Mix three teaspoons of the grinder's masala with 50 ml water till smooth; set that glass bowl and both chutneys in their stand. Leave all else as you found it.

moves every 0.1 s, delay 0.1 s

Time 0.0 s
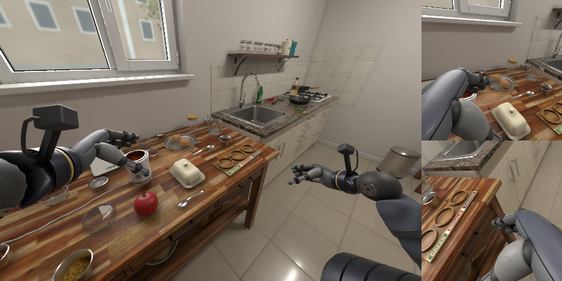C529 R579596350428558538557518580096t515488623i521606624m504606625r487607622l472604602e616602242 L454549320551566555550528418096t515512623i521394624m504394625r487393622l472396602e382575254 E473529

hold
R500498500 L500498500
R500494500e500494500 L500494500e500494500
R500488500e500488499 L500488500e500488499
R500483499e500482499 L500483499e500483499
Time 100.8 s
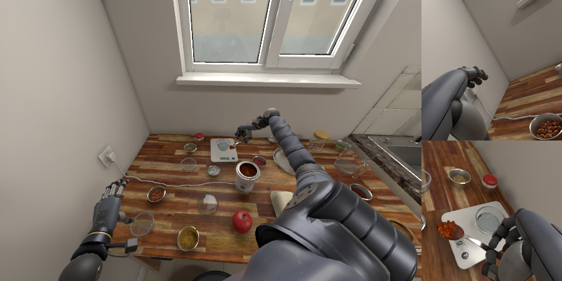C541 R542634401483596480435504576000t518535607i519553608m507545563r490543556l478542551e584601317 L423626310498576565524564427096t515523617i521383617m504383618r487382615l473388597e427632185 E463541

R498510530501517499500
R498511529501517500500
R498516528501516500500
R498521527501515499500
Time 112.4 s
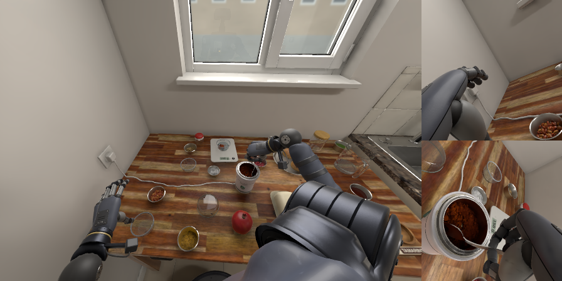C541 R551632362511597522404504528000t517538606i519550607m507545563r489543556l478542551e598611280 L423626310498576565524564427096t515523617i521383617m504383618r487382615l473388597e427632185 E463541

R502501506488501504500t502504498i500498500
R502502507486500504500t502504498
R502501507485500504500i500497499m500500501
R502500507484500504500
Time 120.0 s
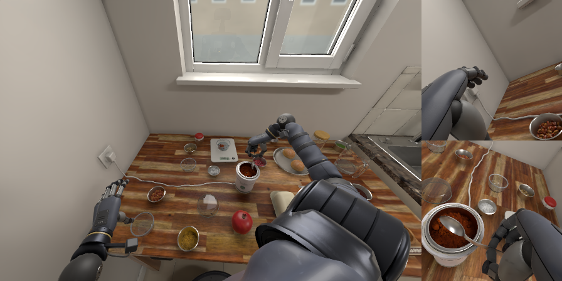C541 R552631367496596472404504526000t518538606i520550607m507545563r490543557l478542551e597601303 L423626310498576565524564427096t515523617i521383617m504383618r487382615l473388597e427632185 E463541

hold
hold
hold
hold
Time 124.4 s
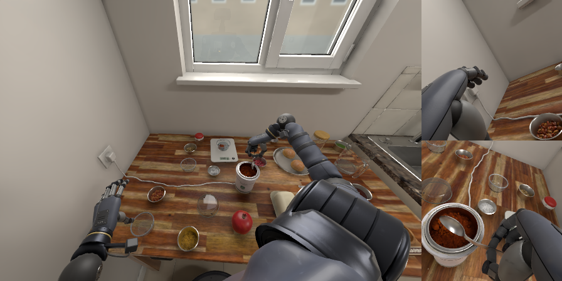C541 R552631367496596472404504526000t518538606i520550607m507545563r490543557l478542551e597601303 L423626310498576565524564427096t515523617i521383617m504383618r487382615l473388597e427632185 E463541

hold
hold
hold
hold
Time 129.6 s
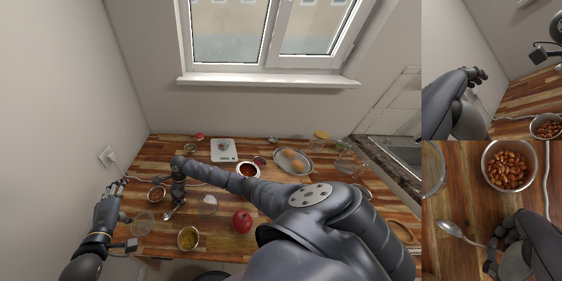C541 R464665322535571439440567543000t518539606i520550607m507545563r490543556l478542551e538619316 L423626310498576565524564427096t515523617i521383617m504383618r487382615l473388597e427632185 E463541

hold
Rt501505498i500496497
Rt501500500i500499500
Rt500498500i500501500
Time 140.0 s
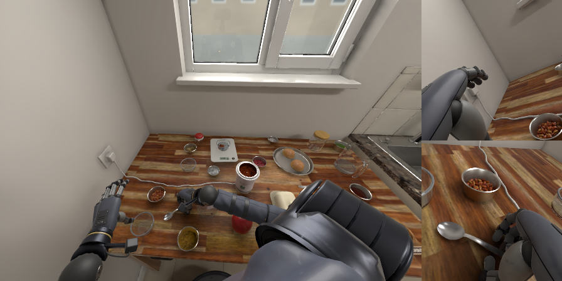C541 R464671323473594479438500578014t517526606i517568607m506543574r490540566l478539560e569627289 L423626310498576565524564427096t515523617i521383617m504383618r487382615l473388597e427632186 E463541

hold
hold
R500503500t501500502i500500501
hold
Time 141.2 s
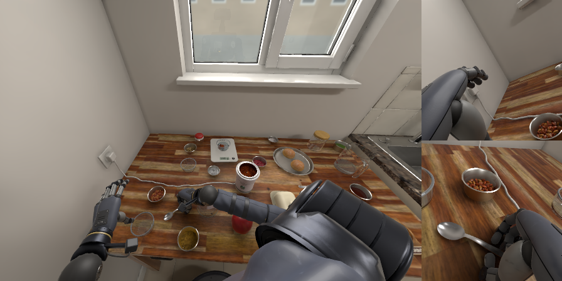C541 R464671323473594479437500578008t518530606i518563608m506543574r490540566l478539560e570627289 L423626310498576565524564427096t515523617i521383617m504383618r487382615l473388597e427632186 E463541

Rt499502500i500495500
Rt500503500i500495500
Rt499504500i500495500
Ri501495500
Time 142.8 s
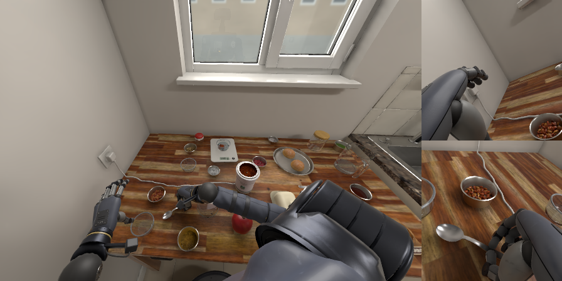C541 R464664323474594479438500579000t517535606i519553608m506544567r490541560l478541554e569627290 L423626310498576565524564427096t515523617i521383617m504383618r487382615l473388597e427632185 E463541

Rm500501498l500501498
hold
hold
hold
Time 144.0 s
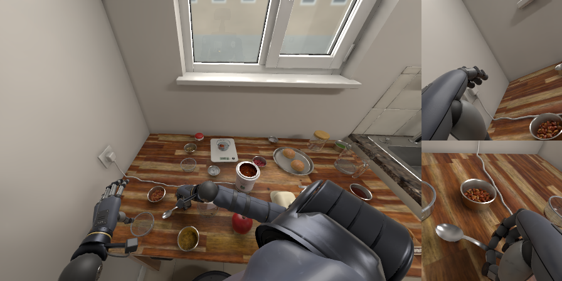C541 R464663323474594479438500579000t518535606i519553608m506544565r490542558l478542552e570627291 L423626310498576565524564427096t515523617i521383617m504383618r487382615l473388597e427632185 E463541

hold
hold
hold
hold
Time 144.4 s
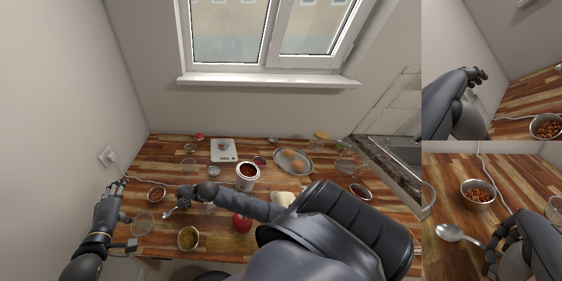C541 R464663323474594479438500579000t518535606i519553608m506544565r490542558l478542552e570627291 L423626310498576565524564427096t515523617i521383617m504383618r487382615l473388597e427632185 E463541

hold
hold
hold
hold
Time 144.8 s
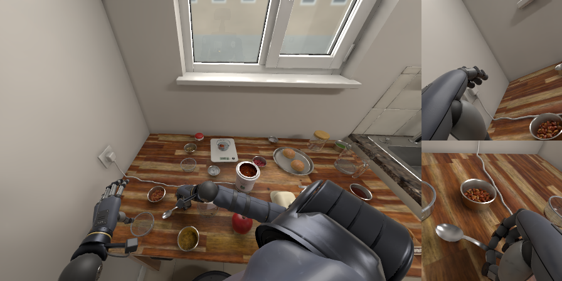C541 R464663323474594479438500579000t518535606i519553608m506544565r490542558l478542552e570627291 L423626310498576565524564427096t515523617i521383617m504383618r487382615l473388597e427632185 E463541

hold
hold
hold
hold
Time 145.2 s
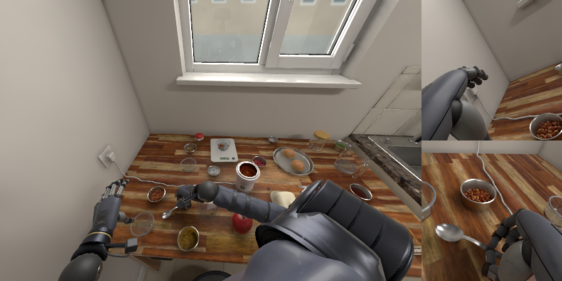C541 R464663323474594479438500579000t518535606i519553608m506544565r490542558l478542552e570627291 L423626310498576565524564427096t515523617i521383617m504383618r487382615l473388597e427632185 E463541

hold
hold
hold
hold
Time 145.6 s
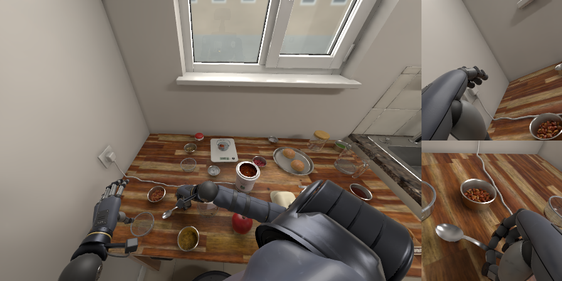C541 R464663323474594479438500579000t518535606i519553608m506544565r490542558l478542552e570627291 L423626310498576565524564427096t515523617i521383617m504383618r487382615l473388597e427632185 E463541

hold
hold
hold
hold
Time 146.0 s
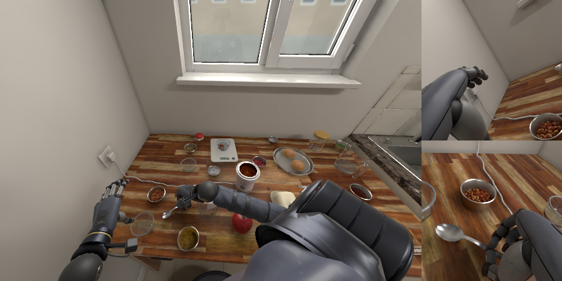C541 R464663323474594479438500579000t518535606i519553608m506544565r490542558l478542552e570627291 L423626310498576565524564427096t515523617i521383617m504383618r487382615l473388597e427632185 E463541

hold
hold
hold
hold
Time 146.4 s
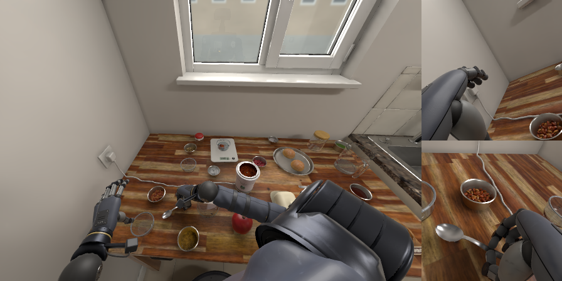C541 R464663323474594479438500579000t518535606i519553608m506544565r490542558l478542552e570627291 L423626310498576565524564427096t515523617i521383617m504383618r487382615l473388597e427632185 E463541

hold
hold
hold
hold
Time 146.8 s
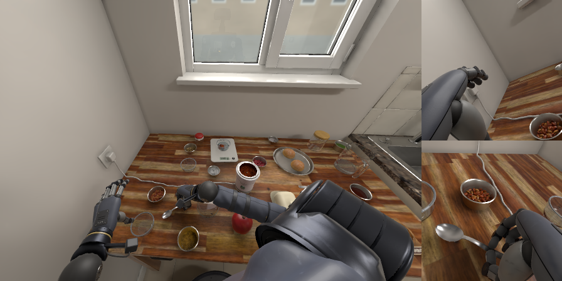C541 R464663323474594479438500579000t518535606i519553608m506544565r490542558l478542552e570627291 L423626310498576565524564427096t515523617i521383617m504383618r487382615l473388597e427632185 E463541

hold
hold
hold
hold
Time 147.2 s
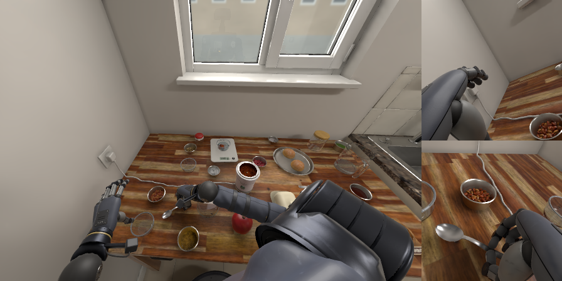C541 R464663323474594479438500579000t518535606i519553608m506544565r490542558l478542552e570627291 L423626310498576565524564427096t515523617i521383617m504383618r487382615l473388597e427632185 E463541

hold
hold
hold
hold
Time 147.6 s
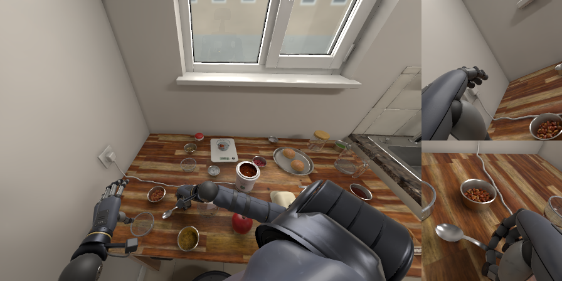C541 R464663323474594479438500579000t518535606i519553608m506544565r490542558l478542552e570627291 L423626310498576565524564427096t515523617i521383617m504383618r487382615l473388597e427632185 E463541

hold
hold
hold
hold
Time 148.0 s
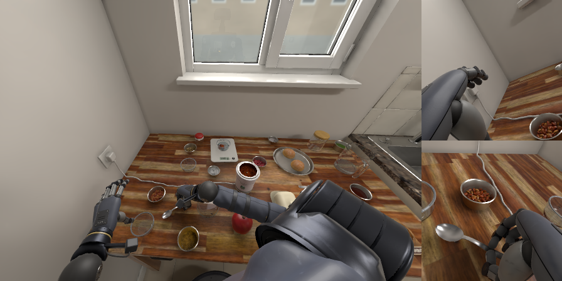C541 R464663323474594479438500579000t518535606i519553608m506544565r490542558l478542552e570627291 L423626310498576565524564427096t515523617i521383617m504383618r487382615l473388597e427632185 E463541

hold
hold
hold
hold
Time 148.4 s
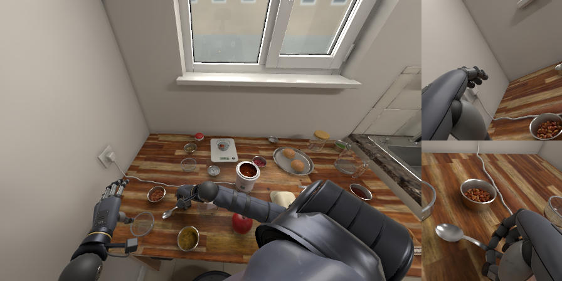C541 R464663323474594479438500579000t518535606i519553608m506544565r490542558l478542552e570627291 L423626310498576565524564427096t515523617i521383617m504383618r487382615l473388597e427632185 E463541

hold
hold
hold
hold
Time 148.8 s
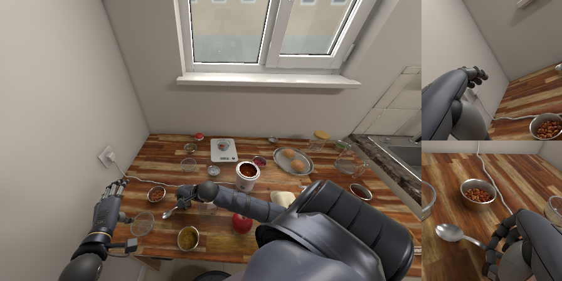C541 R464663323474594479438500579000t518535606i519553608m506544565r490542558l478542552e570627291 L423626310498576565524564427096t515523617i521383617m504383618r487382615l473388597e427632185 E463541

hold
hold
hold
hold
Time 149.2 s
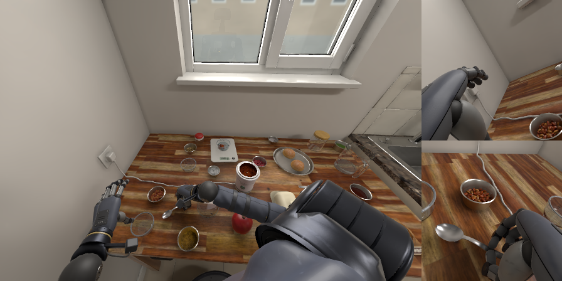C541 R464663323474594479438500579000t518535606i519553608m506544565r490542558l478542552e570627291 L423626310498576565524564427096t515523617i521383617m504383618r487382615l473388597e427632185 E463541

hold
hold
hold
hold
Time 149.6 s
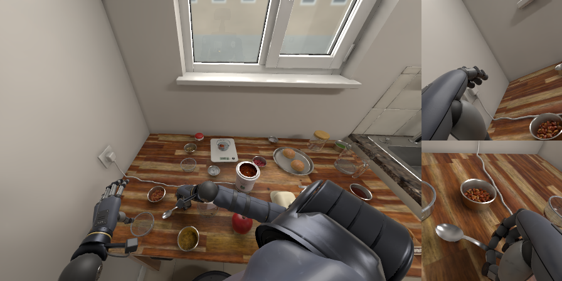C541 R464663323474594479438500579000t518535606i519553608m506544565r490542558l478542552e570627291 L423626310498576565524564427096t515523617i521383617m504383618r487382615l473388597e427632185 E463541

hold
hold
hold
hold
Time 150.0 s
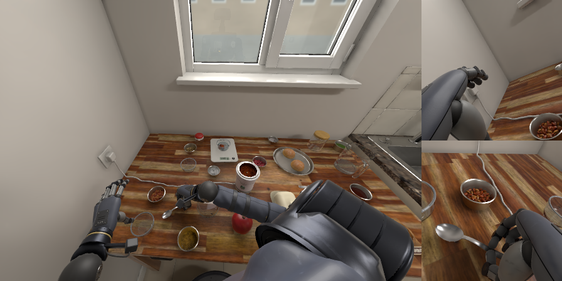C541 R464663323474594479438500579000t518535606i519553608m506544565r490542558l478542552e570627291 L423626310498576565524564427096t515523617i521383617m504383618r487382615l473388597e427632185 E463541

hold
hold
hold
hold
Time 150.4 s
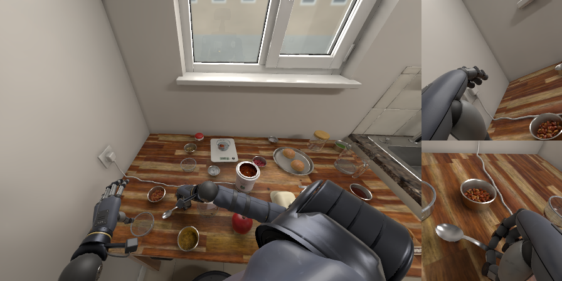C541 R464663323474594479438500579000t518535606i519553608m506544565r490542558l478542552e570627291 L423626310498576565524564427096t515523617i521383617m504383618r487382615l473388597e427632185 E463541

hold
hold
hold
hold
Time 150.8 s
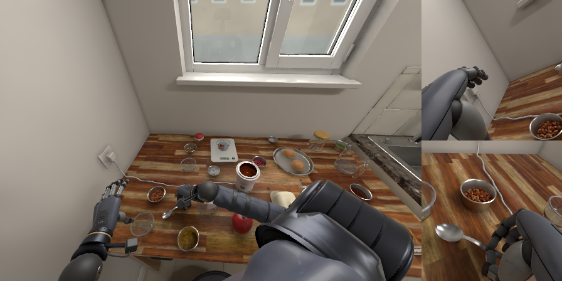C541 R464663323474594479438500579000t518535606i519553608m506544565r490542558l478542552e570627291 L423626310498576565524564427096t515523617i521383617m504383618r487382615l473388597e427632185 E463541

hold
hold
R501490504501499500500
R503478509501499499500
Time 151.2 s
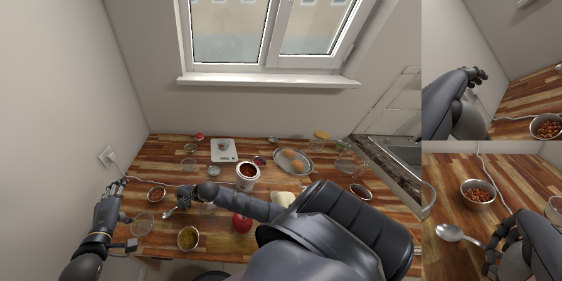C541 R465662323474594479438500579000t518535606i519553608m506544565r490542558l478542552e570627291 L423626310498576565524564427096t515523617i521383617m504383618r487382615l473388597e427632185 E463541

R505466515502498498500
R506459518503498498500
R507455519503498498500
R508454519503498497500
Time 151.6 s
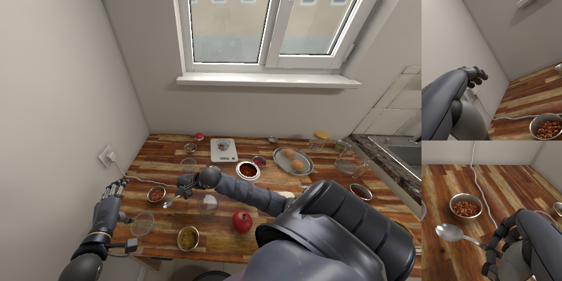C541 R467647329476595482436499577000t518535606i519553608m506544565r490542558l478542552e570624298 L423626310498576565524564427096t515523617i521383617m504383618r487382615l473388597e427632185 E463541

R508453519503498497500
R507453520503497498500
R507454520503497498500
R507455519502498497500
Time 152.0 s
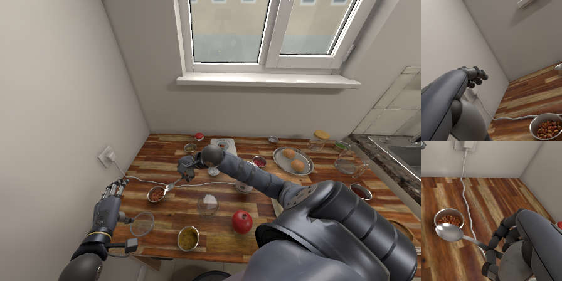C541 R470627338480597486433497574000t518535606i519553608m506544565r490542558l478542552e568617311 L423626310498576565524564427096t515523617i521383617m504383618r487382615l473388597e427632185 E463541

R509456519503498497500
R511459520504497497500
R515464520505496496500
R520470520506495495500
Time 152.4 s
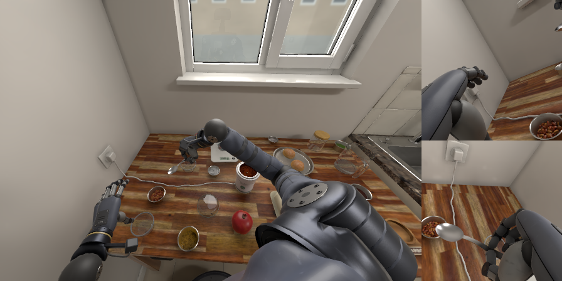C541 R475609347485598491430497572000t518535606i519553608m506544565r490542558l478542552e565608322 L423626310498576565524564427096t515523617i521383617m504383618r487382615l473388597e427632185 E463541

R526477521507495495500
R531483521508494494500
R535489521510493493500
R539495521511492492500
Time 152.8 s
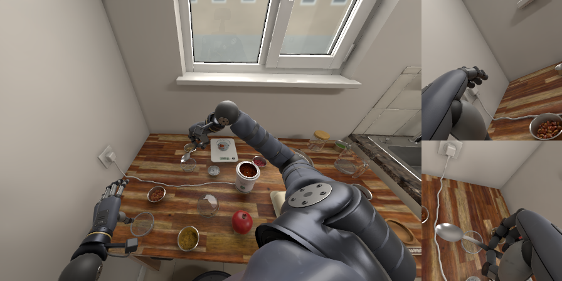C541 R487599356494600501424495565000t518535606i519553608m506544565r490542558l478542552e572599327 L423626310498576565524564427096t515523617i521383617m504383618r487382615l473388597e427632185 E463541

R542498521511492491500
R544500521511492491500
R545501521512492491500
R547502519512491491500e535488475
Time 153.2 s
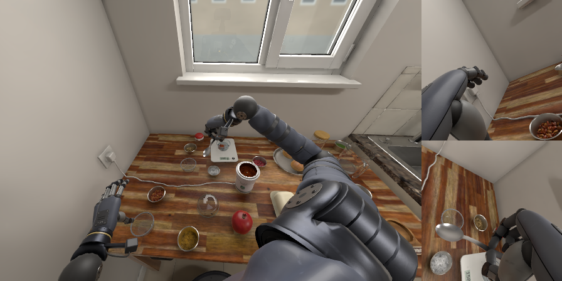C541 R503599365505599516417495556000t518535606i519553608m506544565r490542558l478542552e588589322 L423626310498576565524564427096t515523617i521383617m504383618r487382615l473388597e427632185 E463541

R546505514512491491500e526503470
R544508508511492492500t502506497m500500499r500501499e518516467
R541511501510493492500i500495497l501500499
R539514495509494493500t502508496i501494496m500500498
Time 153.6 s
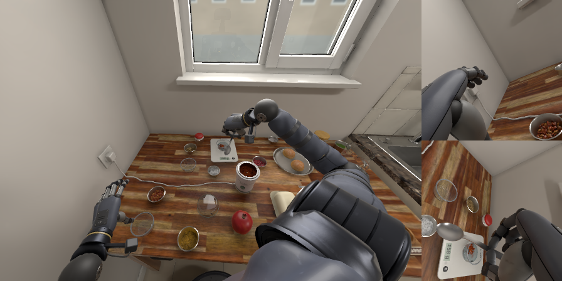C541 R523600372513593534410497544000t518535606i519553608m506545565r490542557l478542552e600590310 L423626310498576565524564427096t515523617i521383617m504383618r487382615l473388597e427632185 E463541

R538518488508495493500i501493496r500500499
R538521483507495493500t502509495
R532518484506496494500t502510495i502492495
R523513488505497496500t502509496i502493496m500501500
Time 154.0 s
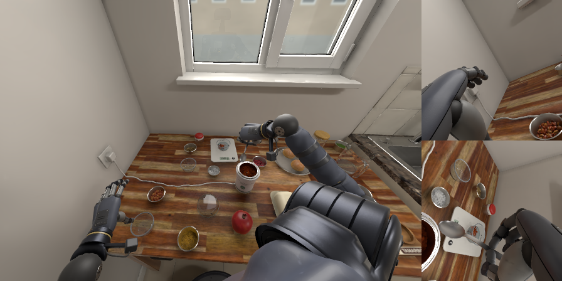C541 R540607368519587546406501535000t518535606i519553608m506545563r490543556l479542551e603601290 L423626310498576565524564427096t515523617i521383617m504383618r487382615l473388597e427632185 E463541

R511507494t501508496i501494496
R503502499t500504497i499496497
hold
Rt501504498
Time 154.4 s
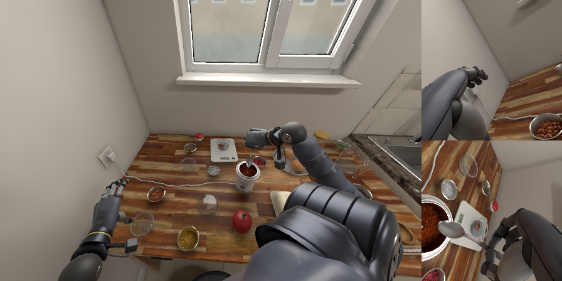C541 R547611365520584551406503533000t519536606i519553608m506545563r490543556l479542551e604605281 L423626310498576565524564427096t515523617i521383617m504383618r487382615l473388597e427632186 E463541

Ri500496498
hold
hold
Rt500504498m500499501r500500501l500500501
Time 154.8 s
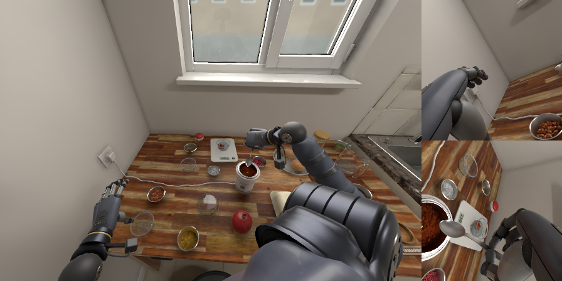C541 R547611365520584551406503533000t519535606i519553608m507545563r490543556l479542551e604605281 L423626310498576565524564427096t515523617i521383617m504383618r487382615l473388597e427632186 E463541

hold
hold
hold
hold
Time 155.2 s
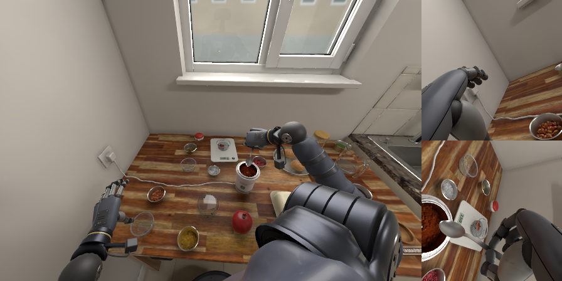C541 R547611365520584551406503533000t519535606i519553608m507544564r490543557l478542552e604605281 L423626310498576565524564427096t515523617i521383617m504383618r487382615l473388597e427632185 E463541

hold
hold
hold
hold
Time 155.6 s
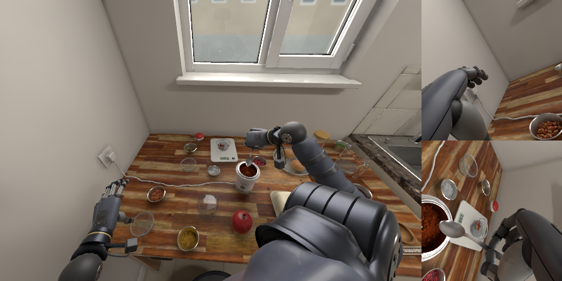C541 R547611365520584551406503533000t519535606i519553608m507544564r490543557l478542552e604605281 L423626310498576565524564427096t515523617i521383617m504383618r487382615l473388597e427632185 E463541

hold
hold
hold
hold
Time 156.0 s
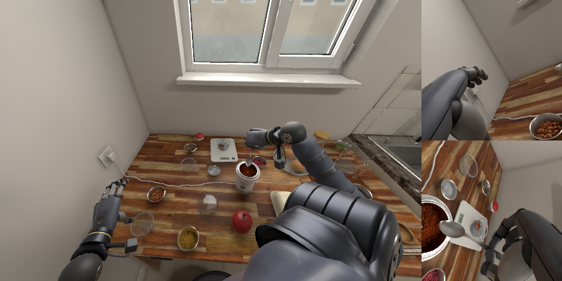C541 R547611365520584551406503533000t519535606i519553608m507544564r490543557l478542552e604605281 L423626310498576565524564427096t515523617i521383617m504383618r487382615l473388597e427632186 E463541

hold
hold
hold
hold
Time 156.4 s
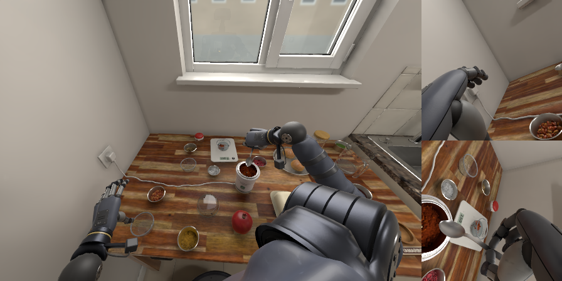C541 R547611365520584551406503533000t519535606i519553608m507544564r490543557l478542552e604605281 L423626310498576565524564427096t515523617i521383617m504383618r487382615l473388597e427632185 E463541

hold
hold
hold
hold
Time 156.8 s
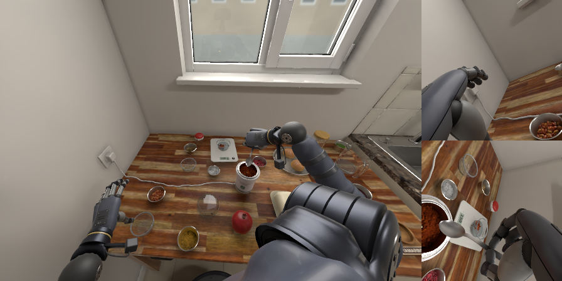C541 R547611365520584551406503533000t519535606i519553608m507544564r490543557l478542552e604605281 L423626310498576565524564427096t515523617i521383617m504383618r487382615l473388597e427632185 E463541

hold
hold
hold
hold
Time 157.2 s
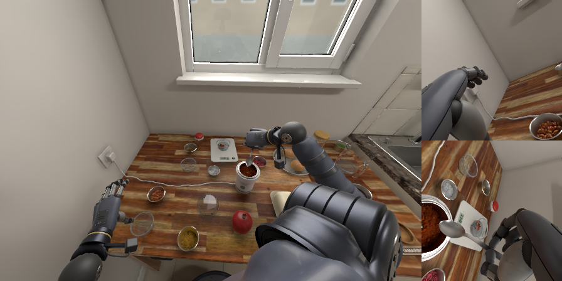C541 R547611365520584551406503533000t519535606i519553608m507544564r490543557l478542552e604605281 L423626310498576565524564427096t515523617i521383617m504383618r487382615l473388597e427632185 E463541

hold
hold
hold
hold
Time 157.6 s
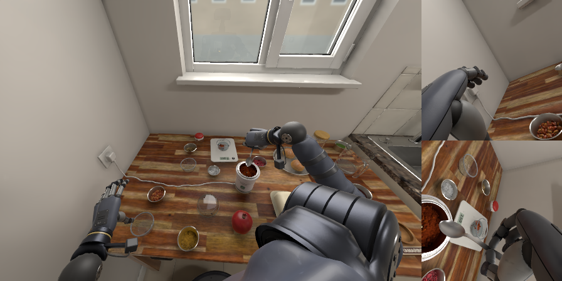C541 R547611365520584551406503533000t519535606i519553608m507544564r490543557l478542552e604605281 L423626310498576565524564427096t515523617i521383617m504383618r487382615l473388597e427632185 E463541

hold
hold
hold
hold
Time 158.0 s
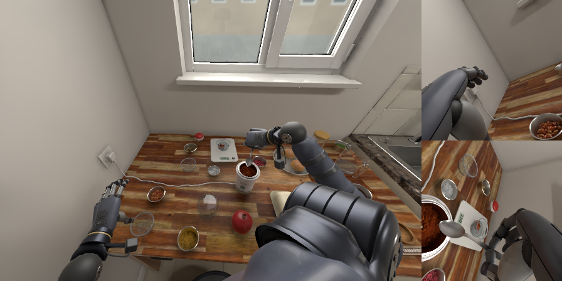C541 R547611365520584551406503533000t519535606i519553608m507544564r490543557l478542552e604605281 L423626310498576565524564427096t515523617i521383617m504383618r487382615l473388597e427632185 E463541

hold
hold
hold
Rt499504498m500500501l500499500
